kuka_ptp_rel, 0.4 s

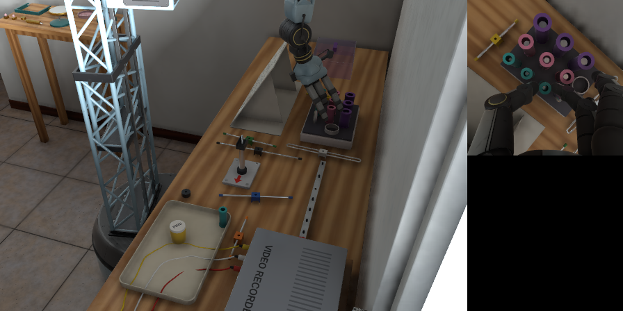R joints -2 63 -6 121 -28 -28 92, 643 0 120, 37 13 -92, 43 -90 4, 21, tips 0 -23 175, 30 95 176, 0 21 178, -30 97 176. Torso joints 805. Camera 499 -1423 937, -9 79 -61, 99 11 0

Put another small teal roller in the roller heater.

PTP_REL {A1 2.91, A2 -3.15, A3 -0.90, A4 2.35, A5 -0.10, A6 0.60, A7 2.24}
GRIP(42.6)
SET_thumb({thumb_x 0.0, thumb_y -15.1, thumb_z 0.4})
SET_index({index_x 0.0, index_y 17.4, index_z -9.2})
SET_middle({middle_x 0.0, middle_y 11.6, middle_z 0.3})
SET_ring({ring_x 0.0, ring_y 17.4, ring_z -10.7})
